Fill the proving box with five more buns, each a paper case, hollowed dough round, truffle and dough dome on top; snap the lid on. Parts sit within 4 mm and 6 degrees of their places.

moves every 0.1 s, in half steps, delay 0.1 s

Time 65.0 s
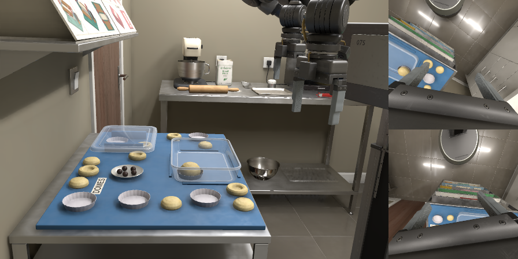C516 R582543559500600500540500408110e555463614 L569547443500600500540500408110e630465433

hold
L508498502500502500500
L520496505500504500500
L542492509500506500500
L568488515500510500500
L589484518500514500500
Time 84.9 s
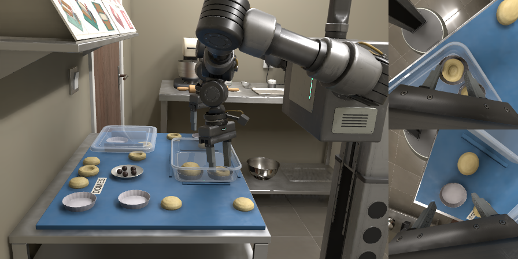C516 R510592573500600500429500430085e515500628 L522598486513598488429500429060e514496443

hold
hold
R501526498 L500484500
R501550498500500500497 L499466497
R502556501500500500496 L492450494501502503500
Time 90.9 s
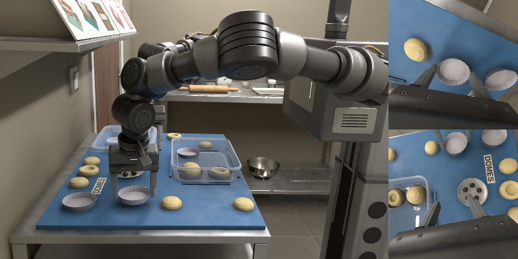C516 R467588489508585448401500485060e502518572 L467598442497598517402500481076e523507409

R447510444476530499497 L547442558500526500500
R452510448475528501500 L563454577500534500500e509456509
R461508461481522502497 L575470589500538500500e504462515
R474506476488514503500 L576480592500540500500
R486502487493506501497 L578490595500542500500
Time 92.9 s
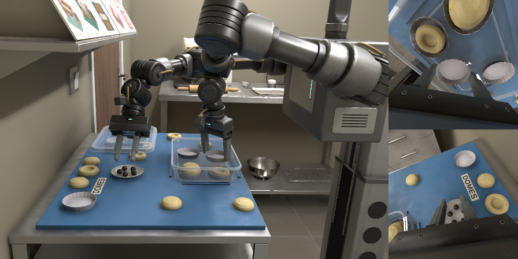C516 R454591476495573432400501508030e503530567 L520597506512599512429500571076e514499443

R502498501499500502497 L502520501
L500508500
R500500500500500500497
R500500500
R500500500500500500497
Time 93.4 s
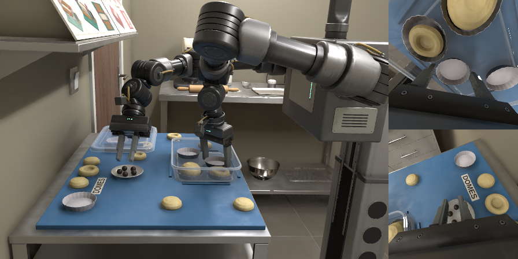C516 R454590476495573432400500508024e503530567 L520601506512599512429500571081e513502444

hold
hold
R500526500 L500482500
R500552500500500500497 L497462496
R500560500 L485442484499506502500
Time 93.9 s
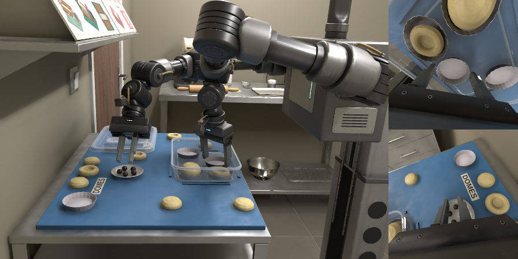C516 R454593476495573432400500508018e503531567 L520599506512599512429500571081e513501444

R499544502500500500497 L470436466496514505504
R500524500 L451448441493526510500
R502510501500500500497 L434468420490532511500e524456465
L424488405489538513500e520470463
L416498402490540515500e518478462
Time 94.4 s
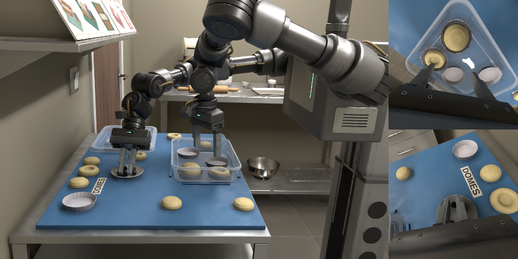C516 R454600476495573431400500508014e504537565 L510588494508600506443500582085e518490438

L415502404492540516500
L415500404491538518500
R500504500503502499496 L414500403493540519500
R500504500503502499509 L414500403493540519500e515514445
L414502403496540518500e515520441
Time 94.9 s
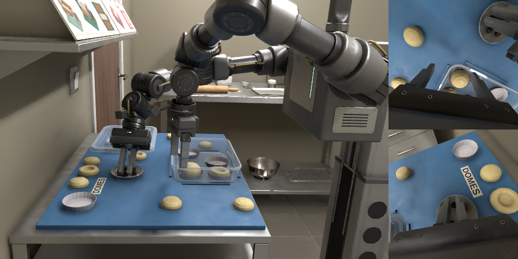C516 R454600476494573432400500508014e504536565 L490588471494600499473499596085e522487427

R500502500500500500500 L416502406496540518500e515530436
R500488500 L414504407498540519500e516534434
R504470502 L417506409499540520500e516538439
R521442503 L416508408501540521500e520542436
R546432507 L417506409501540521500e520538445
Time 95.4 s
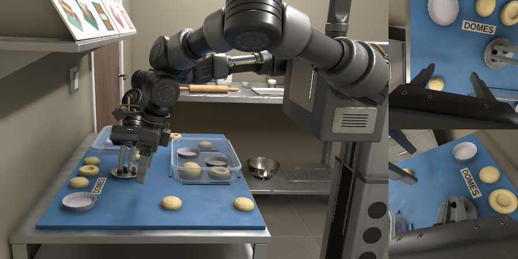C516 R454597476494573432400500508014e504535566 L469589448480598501506500600085e525494412

R580438510 L421506415502538519500e515540454
R607456514 L426504422503536517500e511542463
R621478516 L444504442503528512500e506538474
R625492516 L463504462502518510500
R628500515 L481500484
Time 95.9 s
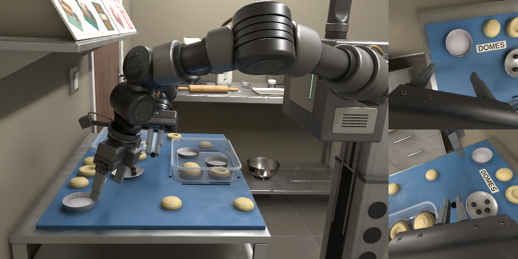C516 R476586479493573432400499509014e501531583 L452590430469595511533500594085e529504402

R631500514 L494500495
R631500514501498498500
R628502515
R622502514e499502502
R609504513e500500491
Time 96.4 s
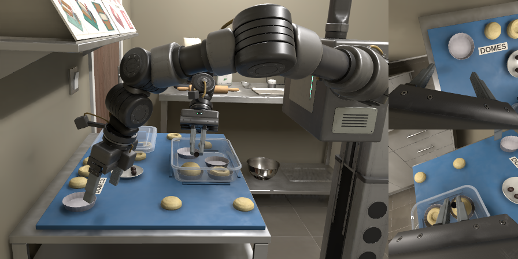C516 R507586482494573432400499508014e502535590 L450591428468594512535500594085e529505401

R580514510e499504488
R551528505
R523544502
R508548502
R502546501
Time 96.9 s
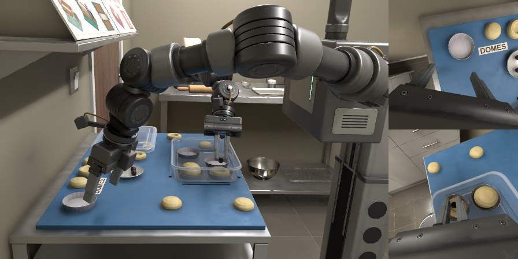C516 R522592484495573432400500508014e502538588 L450590428468594512535500594085e529505401

R500534500500500500510
R500520500500500500506
R500508500
hold
hold
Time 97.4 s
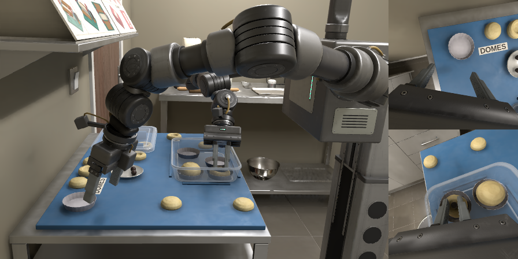C516 R522598484495573432400500508020e503545589 L450591428468594512535500594085e529505401

hold
R499484502 L487502509
R497466505 L471502519
R490448520504498500500 L446506534
R482446542510496498540 L428506543
R469458574518492500540 L433506541
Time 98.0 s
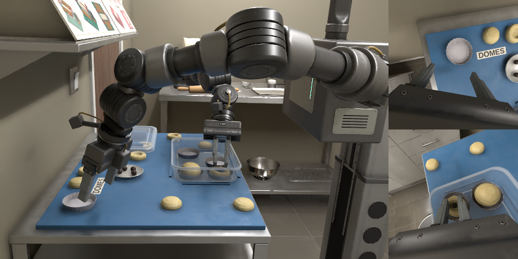C516 R521592485495574433400500508020e502540590 L445591431468594512535500594085e525507407

R458480600525490499540 L450504529
R452496612527490500532 L475502515
R452500614530490499500
R451502616531490500500e513450562
R447502619530488501500e516446559
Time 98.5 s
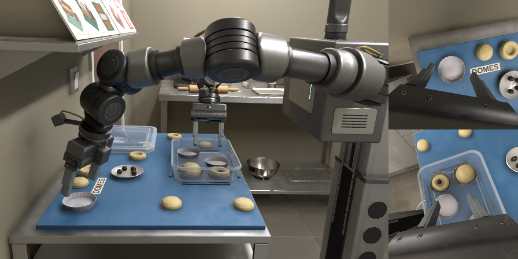C516 R512587508500585447400500500065e503526604 L435592438468594512535500594085e518510419

R446504621530488501500
R446504621530490501500
R447502619530490501500e518448537
R447502619530490503500e519442529
R447504619531488504500e519436525
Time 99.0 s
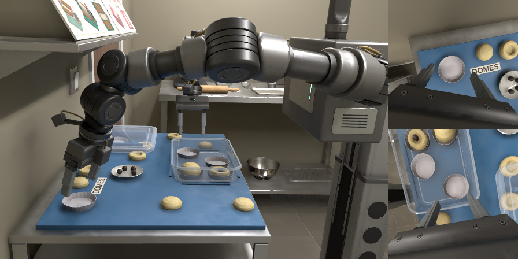C516 R499588537503595470400500491065e507514617 L435592438468594512535500594085e518510419

R447510619530490506500e517446515
R448516617529490505500e514460509
R451522605527490504500e511466505
R463520582521492503500e506478501
R474514554514496502500e503488499
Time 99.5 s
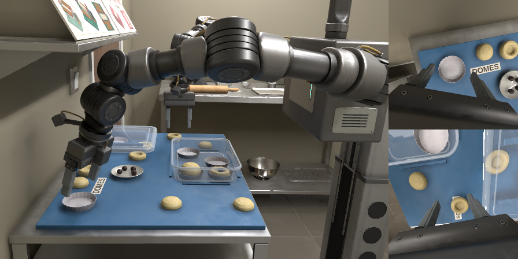C516 R487591565501600493402500482065e511502621 L435592438468594512535500594085e518510419

R488506525e501496498
R496502509504500502500
hold
hold
hold
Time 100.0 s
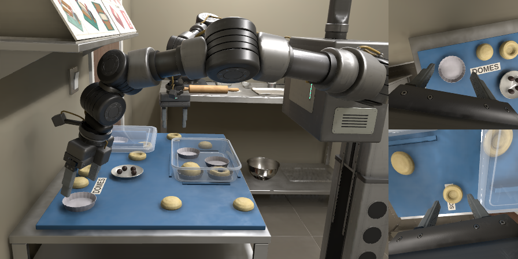C516 R483593572500600500402500481065e512501621 L435592438468594512535500594085e518510419

L500526500
L500550500
L501558498
L500542500
L500522500
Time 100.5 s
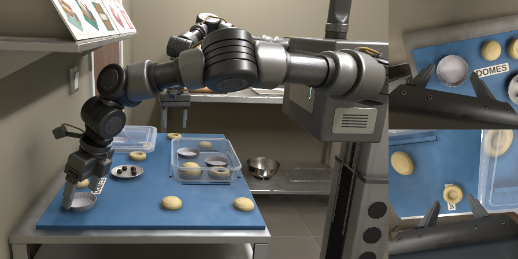C516 R483593572500600500402500481065e512501621 L435600437468594512535500594085e517515419

L502508501
hold
L500498500500500500497
L500500500500500500496
hold
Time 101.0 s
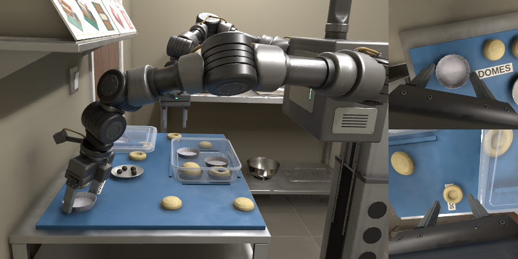C516 R483593572500600500402500481065e512501621 L435602437468594512535500594085e517517419

hold
L500498500500500500497
hold
L500500500500500500497
hold
L500498500
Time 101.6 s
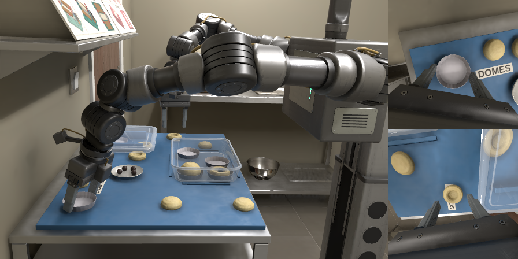C516 R483593572500600500402500481065e512501621 L435602437468594512535500594077e516517420

L500484500500500500496
L504468502500502500509
L515452514
L532448531500504500497
L549454555500506500509
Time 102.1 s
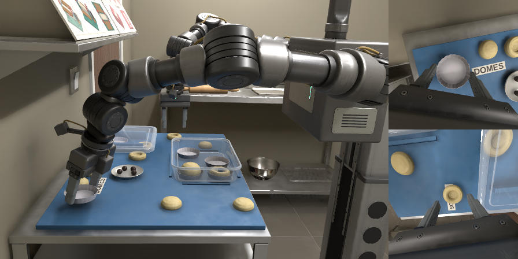C516 R483593572500600500402500481065e512501621 L437596439468594512536500593077e517513418

L566470570501510498509
L576480581501512498500e519464478
L580484583501512498500e516468485
L580482587500510500500e512470494
L582484588500510500500e506476501
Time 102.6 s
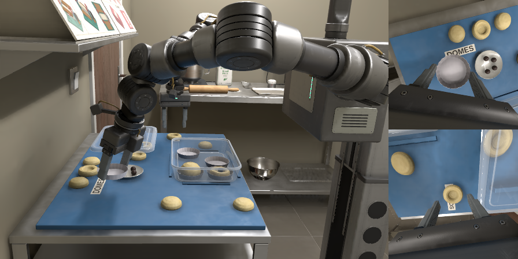C516 R483593572500600500402500481065e512501621 L453589456469594515543500590077e522504413

L582482588501512498500e503476508
L581486586501512498500e499478515
L579490585501512498500
L580496587500510500500
L581498586500510500500
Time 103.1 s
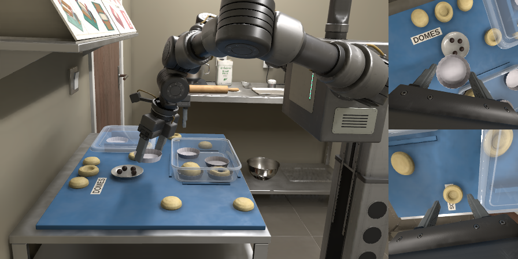C516 R483593572500600500402500481065e512501621 L473586477470594517551500586077e523498415

L583500586501512498500
L581500586501512498500
L579500585501512498500e482484565
L570502576500510500500
L560508564500508500500
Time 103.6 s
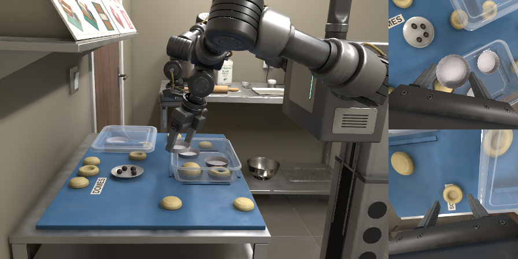C516 R483593572500600500402500481065e512501621 L492586498472594520559500581077e519495427

L540526541
L523544522
L508558506501502498500
L502560501
L498552499
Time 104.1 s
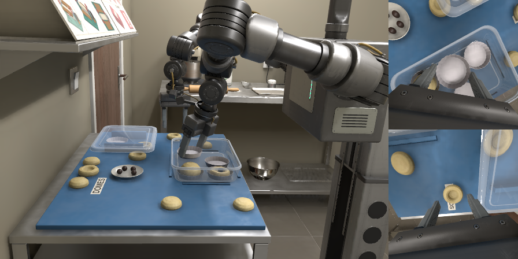C516 R483593572500600500402500481065e512501621 L499595505473594521561500579077e515499437

L500538500499500502510
L500522500499500502504
hold
L500500500
hold
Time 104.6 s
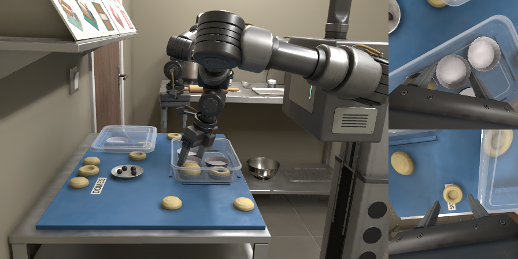C516 R483593572500600500402500481065e512501621 L499602505473594521562500579081e513506438

hold
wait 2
R502518501 L500482500
R500538500 L496462498500498500500e509464495
R502552501 L487442494502492501500e515448492
R500550500 L477436489502486501460
